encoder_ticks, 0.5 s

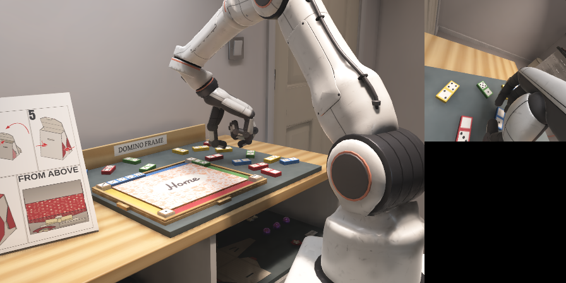R joints 36 32 84 -64 93 92, 468 -459 54, 2 -2 -100, -79 -61 -1, 17, tips 24 39 155, 24 94 157, 9 62 102, -14 57 88, -31 57 79. Torso joints 449. Base. Camera 50 648 372, 39 -89 -24, -92 -40 -2
2454,2412,3000,1319,3102,3093,17,24,39,155,24,94,157,9,62,102,-14,57,88,-31,57,79,449,0,0,2048

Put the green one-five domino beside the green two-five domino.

2545,2577,2762,1285,3317,3075,16,24,40,155,24,93,157,8,62,105,-14,57,94,-30,57,83,449,0,0,2048
